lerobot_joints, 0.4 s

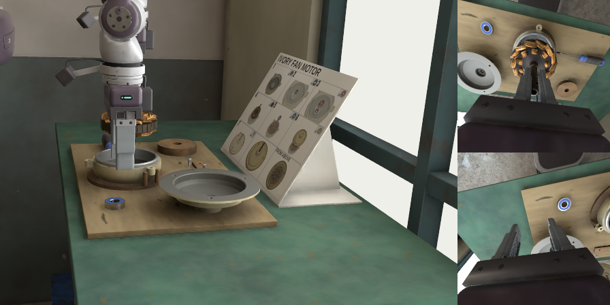R joints 13 31 29 121 4 -2 -16, 324 -248 952, 0 0 -100, 0 100 0, 54. L joints -31 26 25 104 0 25 32, 369 3 1022, 0 1 -100, -1 100 1, 15. Torso joints 841. Base. Camera 199 -1208 1238, 29 92 -27, 96 -29 6
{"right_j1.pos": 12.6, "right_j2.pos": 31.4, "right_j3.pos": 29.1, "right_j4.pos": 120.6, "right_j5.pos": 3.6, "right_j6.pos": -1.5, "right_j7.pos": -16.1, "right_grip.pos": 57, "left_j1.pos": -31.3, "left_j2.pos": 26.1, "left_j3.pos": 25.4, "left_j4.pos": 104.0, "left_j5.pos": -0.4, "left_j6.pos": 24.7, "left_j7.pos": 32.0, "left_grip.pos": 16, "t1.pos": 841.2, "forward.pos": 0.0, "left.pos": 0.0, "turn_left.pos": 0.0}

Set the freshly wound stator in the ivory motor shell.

{"right_j1.pos": 12.6, "right_j2.pos": 31.5, "right_j3.pos": 29.2, "right_j4.pos": 120.6, "right_j5.pos": 3.7, "right_j6.pos": -1.8, "right_j7.pos": -16.3, "right_grip.pos": 57, "left_j1.pos": -31.3, "left_j2.pos": 32.2, "left_j3.pos": 28.1, "left_j4.pos": 101.3, "left_j5.pos": -0.6, "left_j6.pos": 18.7, "left_j7.pos": 32.3, "left_grip.pos": 0, "t1.pos": 841.7, "forward.pos": 0.0, "left.pos": 0.0, "turn_left.pos": 0.0}
